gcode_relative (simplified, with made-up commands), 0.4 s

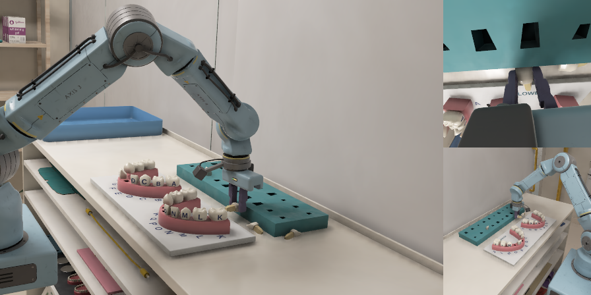R 592 -131 35, 4 0 -100, 13 -99 0, 24. Base. Camera -87 -1200 471, 50 84 -23, 87 -50 6

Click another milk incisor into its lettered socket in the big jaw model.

G91 G1 X0.0 Y-0.4 Z22.1 A0.0 B0.0 C0.0 S0.0
